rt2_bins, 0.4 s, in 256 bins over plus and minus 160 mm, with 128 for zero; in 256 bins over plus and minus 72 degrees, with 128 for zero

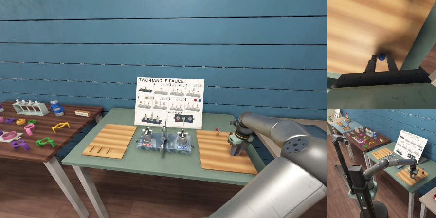R 156 -541 26, 0 0 -100, -43 -90 0, 30. Base. Camera 4 94 595, 68 -54 -49, -62 -79 0

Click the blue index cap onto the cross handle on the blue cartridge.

0 128 128 126 128 128 128 185 128 128 128
